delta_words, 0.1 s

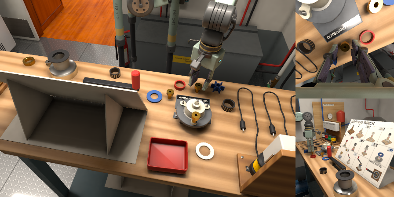R 192 538 527, 0 100 0, -76 0 65, 35. Base. Camera 587, 1 77 64, 100 -2 0

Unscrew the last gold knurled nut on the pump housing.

R left 2 up 23 near 8 ccw 1 close 5 B500500500
